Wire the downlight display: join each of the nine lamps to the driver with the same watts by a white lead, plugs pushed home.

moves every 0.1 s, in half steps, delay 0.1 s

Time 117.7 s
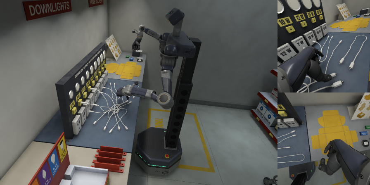C531 R508643696522582447435553555010t517529606i518565608m506543575r490541566l479539559e587614719 L486704568514589542574519435050t515498624i515408626m507457574r490460566l478461560e558655481

L518518516
L518526516
L514530510
L508528504e498506504
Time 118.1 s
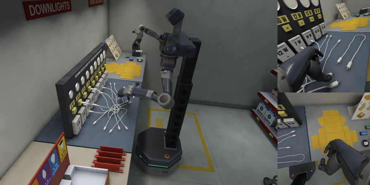C531 R508643696522582447435553555010t517529606i518565608m506543575r490541566l479539559e587614719 L488709571514589543574519435050t515498624i515408626m507457574r490460566l478461560e559658483

L504520498498500500500e496502502
L508510492e506500500
L514502486500500500500e518496496
L522498478
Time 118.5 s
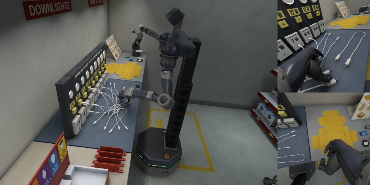C531 R508643696522582447435553555010t517529606i518565608m506543575r490541566l479539559e587614719 L490713570514590542574519435050t515497624i515408626m507457574r490460566l478461560e561657483

L524494476
L516482482
L504470488498500496500
L486478482494502486500
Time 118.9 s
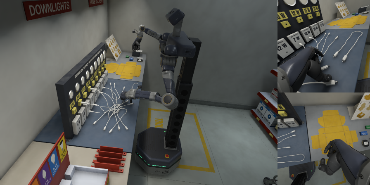C531 R508643696522582447435553555010t517529606i518565608m506543575r490541566l479539559e587614719 L493710566514590542574519435050t515497624i515408626m507457574r490460566l478461560e564654480

L474494476492502476500
L472504474492500476500
L478506478492500482500
L488502486494500490500
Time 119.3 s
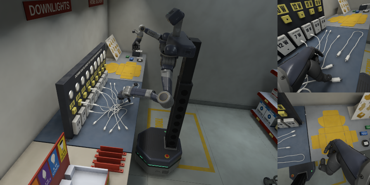C531 R507643696523582447435553555010t517529606i518565608m506543575r490541566l479539559e587614719 L489709561528589537575503434050t515497624i515408626m507457574r490460566l478461560e553651478

L498500496498500496500
hold
hold
L502500500t500499499i500502498
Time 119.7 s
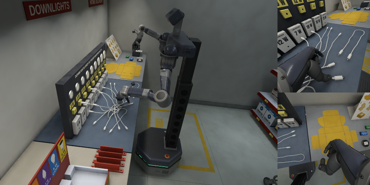C531 R508643696522582447435553555010t517529606i518565608m506543575r490541566l479539559e587614719 L488709560531588535575500434050t515497624i515408626m507457574r490460566l478461560e552650478

L504502502t501493494i500510487
L506504504t501488485i501512482
L508506506t501489484i502510486
L510506506500498500500t501490489i502509494
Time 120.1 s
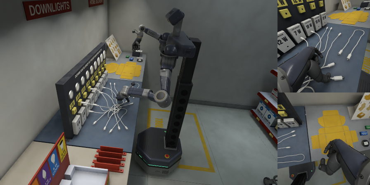C531 R508643696522582447435553555010t517529606i518565608m506543575r490541566l479539559e587614719 L488710561531588535575500434032t516487614i515421610m507457574r490460566l478461560e552651479

L510506506t501490495i501510499
L508506506t501491499i501510500
L508506504500498502500t501491499i501505500
L508506504t500499500i501502499
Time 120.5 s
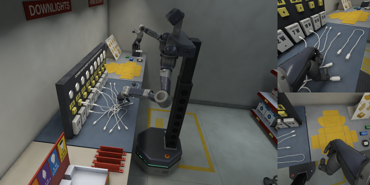C531 R508643696522582447435553555010t517529606i518565608m506543575r490541566l479539559e587614719 L490711562531588536576500435015t517475607i517433608m507457574r490460566l478461560e553651479

L508506506500498500500t500494497i502510495m500500498r500500498l501500498
L508506506t500500499i500501500m499499501r500500499l501500500
L508508506t500499500i499500501
L508508506t501491497i501507498m500500499r500500499l500500499e500500500
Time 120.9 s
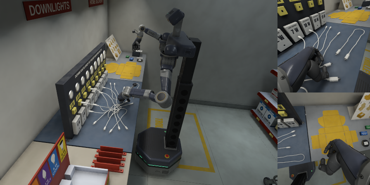C531 R508643696522582447435553555010t517529606i518565608m506543575r490541566l479539559e587614719 L491713563530588536577500436009t517471605i518438606m506456574r490460565l479461559e554652480

L508510504500498500500t500500501i499498501m501500500r500500501l500500501
L506518502m500500501l500500501
L504524502i499494502m500500501
L502524500
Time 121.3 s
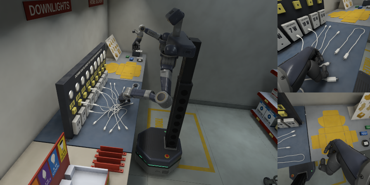C531 R508643696522582447435553555010t517529606i518565608m506543575r490541566l479539559e587614719 L492716565530588536577500437009t517470606i518436608m506456574r490460566l479461560e554654481

L502520498
L502512498
hold
hold
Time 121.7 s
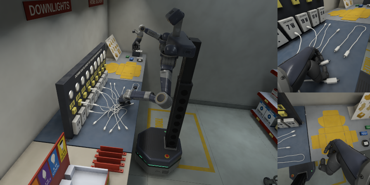C531 R508643696522582447435553555010t517529606i518565608m506543575r490541566l479539559e587614719 L492720565530588536577500437010t518471606i518435608m506457574r490460566l479461560e555655481

hold
Lt500496500i500504500
Lt500495500i500505500
hold
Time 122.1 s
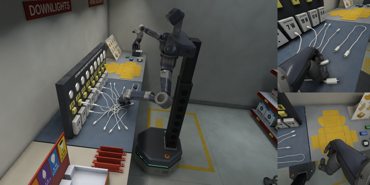C531 R508643696522582447435553555010t517529606i518565608m506543575r490541566l479539559e587614719 L492720565530588536577500437008t518470606i518437608m506457574r490460566l479461560e555655481

Li501505500
hold
Lt499498500i500502500
Lt500497498i501505498r500500499l500500499
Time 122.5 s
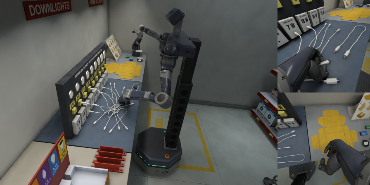C531 R508643696522582447435553555010t517529606i518565608m506543575r490541566l479539559e587614719 L492720565530588536577500437002t518467606i519441608m506457574r490460566l479461560e555655481

Lt501485492i503515491m500500497r500500497l500500497
Lt503476485i505523484
Lt502479487i504520487m500500497r500500497l501500497
L502498498m500500497r500500497
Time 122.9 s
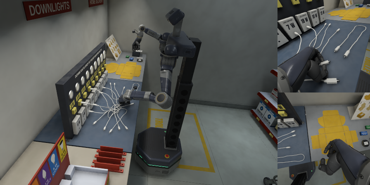C531 R508643696522582447435553555010t517529606i518565608m506543575r490541566l479539559e587614719 L492720565530588536577500437000t518465605i519443607m507457571r490460564l479461557e555655481

L502486500t503477484i505522484m500500497r500500497l501499498
L502470500m500500497r500500497l500500498
L498452498500496500500t502481488i504519487m500500497r500500497l500500498e494476484
L496444498500490498500t501485491i503515490m500500497l500500498e494470480
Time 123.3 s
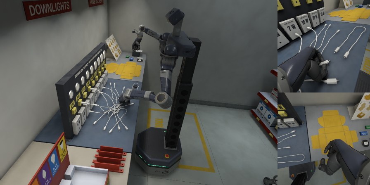C531 R508643696522582447435553555010t517529606i518565608m506543575r490541566l479539559e587614719 L492715565529589536578500437000t518464606i519443608m507456568r490460560l479460554e554652479

L490456496498482496500t501489494i502512493m500500497r500499497l500499498
L484472494496474494500m500500497l500499498
L480486494496468492500t502488493m500499498l500499498
L478494494496464492500r499499499
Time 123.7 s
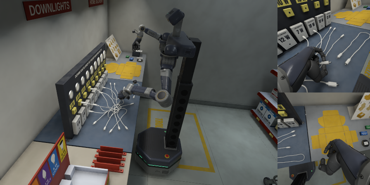C531 R508643696522582447435553555010t517529606i518565608m506543575r490541566l479539559e587614719 L489707564527588538586496450000t516464606i526445607m507456564r490459557l478459552e554648477

L478498494496464492500
L478498494498464492500
L478498494498462492500t505487492m500499499r500498499l500499500
L478498494498462492500
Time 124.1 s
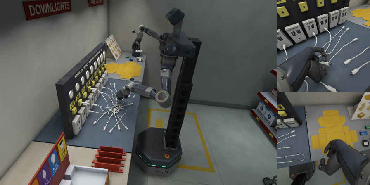C531 R508643696522582447435553555010t517529606i518565608m506543575r490541566l479539559e587614719 L484707563521588543596489475000t516464606i527446607m507455563r490459556l478459551e555653480

L478498494498464490500t506487492i495511493
L476498494498464490500
L478498494500464490500
L478498494500464492500i502510494
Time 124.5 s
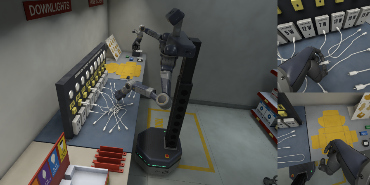C531 R508643696522582447435553555010t517529606i518565608m506543575r490541566l479539559e587614719 L478706562515587547598482503001t519465606i518444608m507455562r490457556l478458551e556661486

L478498494500464492500
L478498494502464490500
L478498494502464490500t501488494i502511494
L478498494502464492500e482520526
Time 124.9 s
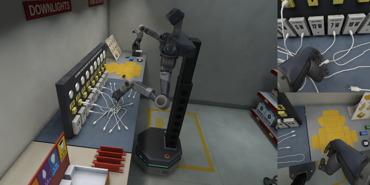C531 R508643696522582447435553555010t517529606i518565608m506543575r490541566l479539559e587614719 L473706561508585551592474529001t520464605i518443608m507455562r490457556l478458551e554667493

L478498494502464492500
L478498494504464492500
L478498494504464492500
L478498494504464494500
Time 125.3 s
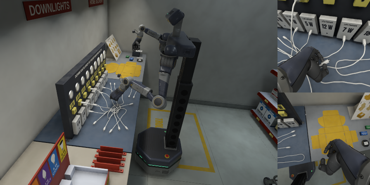C531 R508643696522582447435553555010t517529606i518565608m506543575r490541566l479539559e587614719 L467706560499584554579468552001t520465606i518443608m507455562r490457556l478458551e550671499

L478498496506464494500
L478498494506464494500e476506520
L478496494506464494500e472502516
L478496494506464494500e472502518
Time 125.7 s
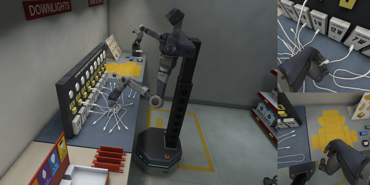C531 R508643696522582447435553555010t517529606i518565608m506543575r490541566l479539559e587614719 L461705559488582556561462570001t520465606i518443608m507455562r490457556l478458551e545673504

L478498494508464494500e474502520
L478498494508464496500e476500518
L478498494508464496500
L476498494508464496500
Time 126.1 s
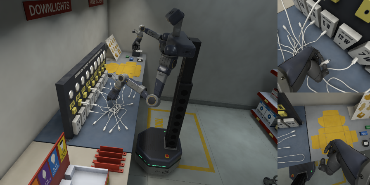C531 R508643696522582447435553555010t517529606i518565608m506543575r490541566l479539559e587614719 L456705558476580556538455581001t520465606i518443608m507455562r490457556l478458551e540673508

L476498494510464498500
L476498496510466498500
L472504498508472498500
L464510497506478500500
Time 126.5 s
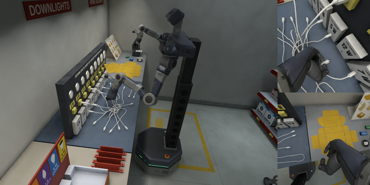C531 R508643696522582447435553555010t517529606i518565608m506543575r490541566l479539559e587614719 L449705557463577553515449585001t520465606i518443608m507455562r490457556l478458551e534673511

L460516499504486500500e464484505
L458520501t500488494i503512493
L466518501
L478512500
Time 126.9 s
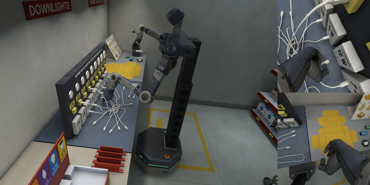C531 R508643696522582447435553555010t517529606i518565608m506543575r490541566l479539559e587614719 L440709557459576551508447584001t520465606i518443608m507455562r490457556l478458551e528670513

Lt500488493
hold
hold
L502500498
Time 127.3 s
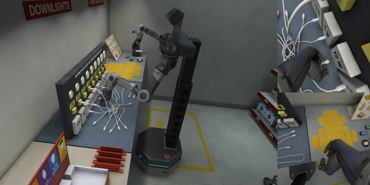C531 R508643696522582447435553555010t517529606i518565608m506543575r490541566l479539559e587614719 L438710557459575551508447584001t519465606i518443608m507455562r490457556l478458551e527670513

hold
hold
L496498498500506496500
L492498496500512492500
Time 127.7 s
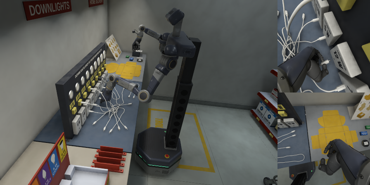C531 R508643696522582447435553555010t517529606i518565608m506543575r490541566l479539559e587614719 L438710557461576552509447584001t519465606i518443608m507455562r490457556l478458551e526669513

L490498496500514490500
L490498496500514490500
L490498498500510494500
L490498500
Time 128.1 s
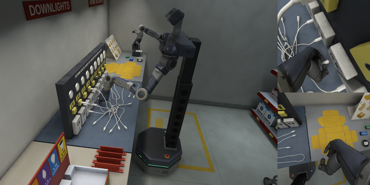C531 R508643696522582447435553555010t517529606i518565608m506543575r490541566l479539559e587614719 L436710557471578555513446583001t519465606i518443608m507455562r490457556l478458551e522666513

L492498500
L494496498
L496496498
L494496500t500485492i503515491
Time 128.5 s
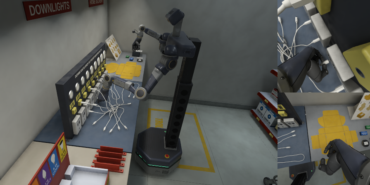C531 R508643696522582447435553555010t517529606i518565608m506543575r490541566l479539559e587614719 L434710557471578555513446583001t519465606i518443608m507455562r490457556l478458551e521665513

L494496498t501483489i504517488
L494498498t502480488i505519486
Lt503478485i505522483
L496500502t504476483i506523481
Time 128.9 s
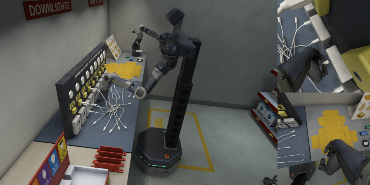C531 R508643696522582447435553555010t517529606i518565608m506543575r490541566l479539559e587614719 L434710557471578555513446583000t518464606i518443608m507455562r490457556l478458551e520665513

L494498504t504475482i506524480
L492494506
L490492504
L488490502
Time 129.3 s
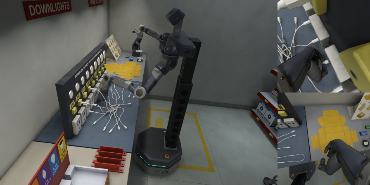C531 R508643696522582447435553555010t517529606i518565608m506543575r490541566l479539559e587614719 L433710557471579555513446583000t518464605i518443608m507455562r490457556l478458551e519664514

L484490502
L480492502
L480490506
L478488508
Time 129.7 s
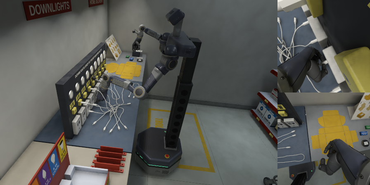C531 R508643696522582447435553555010t517529606i518565608m506543575r490541566l479539559e587614719 L432709557472579555512446583000t517463605i518442608m507455562r490457556l478458551e517663514

L480488510
hold
L486488506
L488490506e492492496
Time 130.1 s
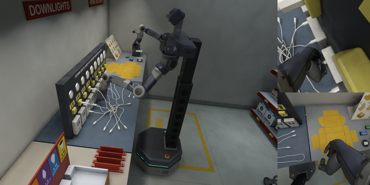C531 R508643695522582447435553555010t517529606i518565608m506543575r490541566l479539559e587614719 L432709558472579555512446583000t516462605i518442608m507455562r490457556l478458551e517663515

L490490504
hold
hold
L494494504t503487493i503515492
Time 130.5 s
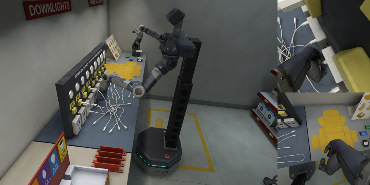C531 R508643696522582447435553555010t517529606i518565608m506543575r490541566l479539559e587614719 L432709558472579555512446583000t516462605i518442608m507455562r490457556l478458551e517663514

L498498500t500500501i500501500
Lt500501500i500499500
Lt500503500i500498500
L500500502t500504500i500497499
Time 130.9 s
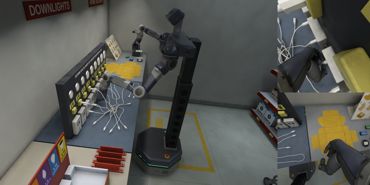C531 R508643696522582447435553555010t517529606i518565608m506543575r490541566l479539559e587614719 L431709558471578555513446583003t516465605i518439609m507455562r490457556l478458551e517663514

L504498500t500507501i499495499m500501503r500501502l500501501
L510488494t501505501i499495499m500502507r500502506l501502505
L518480488500498498500m500502507r500501504l500501503
L540474481i500499500m500501507r500503504l501501505
